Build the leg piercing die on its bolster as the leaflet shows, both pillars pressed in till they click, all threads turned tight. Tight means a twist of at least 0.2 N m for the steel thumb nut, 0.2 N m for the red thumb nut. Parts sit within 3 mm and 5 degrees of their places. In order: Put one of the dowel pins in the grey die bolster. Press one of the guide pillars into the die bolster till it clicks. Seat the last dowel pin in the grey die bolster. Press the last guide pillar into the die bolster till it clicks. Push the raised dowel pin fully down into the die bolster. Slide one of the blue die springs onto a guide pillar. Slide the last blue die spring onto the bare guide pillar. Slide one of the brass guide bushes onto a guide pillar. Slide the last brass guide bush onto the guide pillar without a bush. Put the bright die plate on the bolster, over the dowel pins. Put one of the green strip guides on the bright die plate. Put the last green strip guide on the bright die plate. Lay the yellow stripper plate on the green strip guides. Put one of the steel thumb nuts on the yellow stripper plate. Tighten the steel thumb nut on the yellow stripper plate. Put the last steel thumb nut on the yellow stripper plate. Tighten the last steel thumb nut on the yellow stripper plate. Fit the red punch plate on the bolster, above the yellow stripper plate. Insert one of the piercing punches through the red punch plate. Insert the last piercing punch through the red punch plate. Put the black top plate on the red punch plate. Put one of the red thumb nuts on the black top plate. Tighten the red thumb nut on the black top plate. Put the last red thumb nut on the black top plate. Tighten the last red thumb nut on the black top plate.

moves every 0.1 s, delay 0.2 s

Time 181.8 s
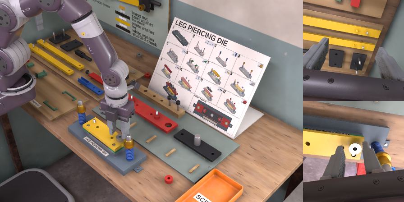C538 R473716485500600500590500456036e434603498 L372701639500600500430500571094e342592603

R496493534500481501500
R497495534501481500500
R496496534501482500500
R497497534501482500500
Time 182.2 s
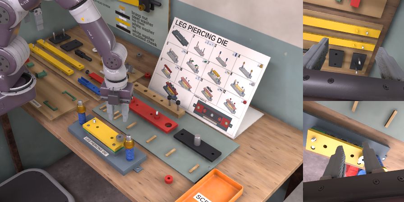C538 R472712499500600499598500482036e431599506 L372701639500600500430500571094e342592603

R497498535501481500500
R497498535501481500500
R497499535501482500500
R497499535500482500500
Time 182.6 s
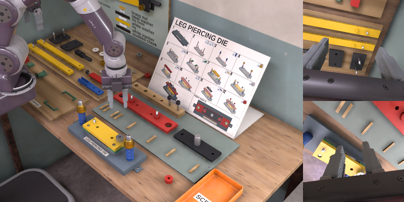C538 R471710514500600500599500510036e429597514 L372701639500600500430500571094e342592603

R497500534500481500500
R498500534501481500500
R498500535501482500500
R498501535501482500500
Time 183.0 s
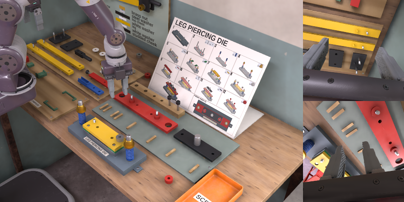C538 R470710530500600499593500538036e429598522 L372701639500600500430500571094e342592603

R499501534501481500500
R499501534501481500500
R499502535501482500500
R499502535501482501500
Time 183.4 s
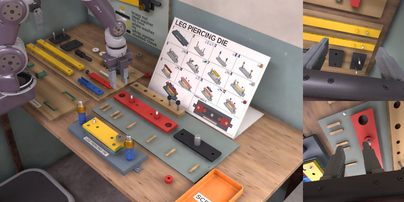C538 R470711545500600499578500562036e429599529 L372701639500600500430500571094e342592603

R499502534501481500500
R500502534501481500500
R500503535501481500500
R500503534500482499500
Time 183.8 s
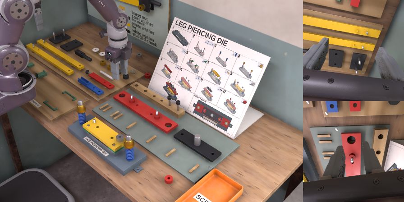C538 R470712561500600500558500582036e430602538 L372701639500600500430500571094e342592603

R501503533500482497500
R502503533499482496500
R503503532499483494500
R504503532500483493500
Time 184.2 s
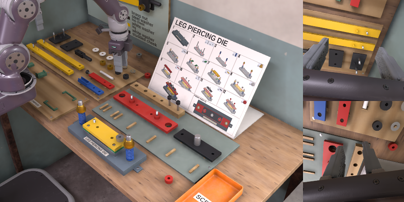C538 R470713576502600499533500595036e431606546 L372701639500600500430500571094e342592603

R504503532500483494500
R503504532500483494500
R504505532501483493500
R505505532502483493500
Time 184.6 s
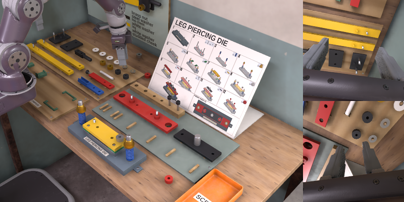C538 R472715590511599499507501600036e430611555 L372701639500600500430500571094e342592603

R505504532502482494500
R506504532502482494500
R507506531503483494500
R507506531503483494500
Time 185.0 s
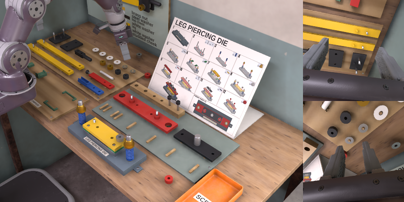C538 R474717605520598504480500598036e429616562 L372701639500600500430500571094e342592603

R509506532503483494500
R510507531504483494500
R511509530504483494500
R513509528505483494500
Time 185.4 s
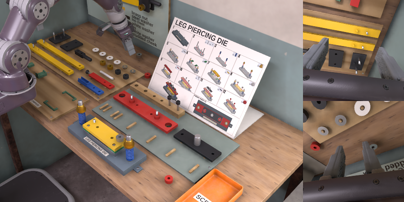C538 R478720620527596513455501589036e429624568 L372701639500600500430500571094e342592603

R512508522505486496500
R511506516504489497500
R507504508502494498500
hold
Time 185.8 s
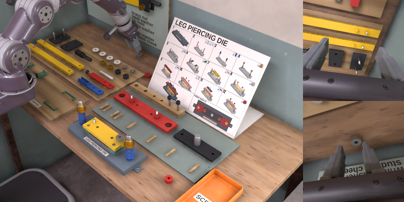C538 R483724632529592525435500576036e432632571 L372701639500600500430500571094e341592603

hold
hold
hold
hold
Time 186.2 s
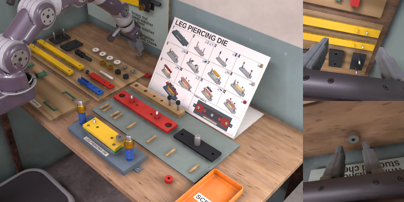C538 R485725634529591528431500572036e433635572 L372701639500600500430500571094e341592603

R500499499
R501499498
hold
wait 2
R499499499500500500505
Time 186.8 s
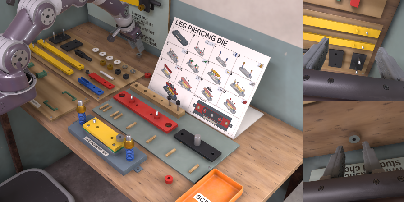C538 R486725634529591528431500572036e433635572 L372701639500600500430500571094e342592603

hold
hold
hold
R501503502
R504509506
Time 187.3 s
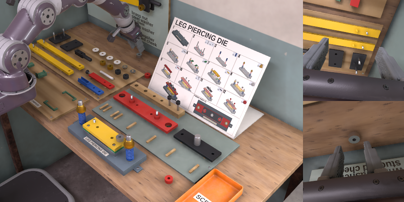C538 R485725634529591528431500572041e433635572 L372701639500600500430500571094e342592603

R505515507
R504518505
R502516502
R500513500
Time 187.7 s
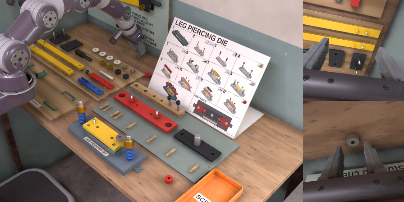C538 R487731636529592528431500572041e434640573 L372701639500600500430500571094e342592603

R500507499
R499503499
hold
hold
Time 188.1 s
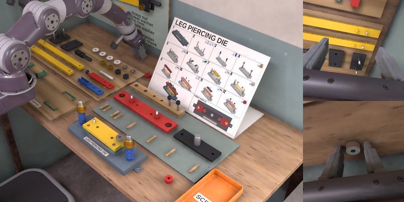C538 R488736637529591528431500572041e435646574 L372701639500600500430500571094e341592603

hold
R500498499500500500460
hold
hold
hold
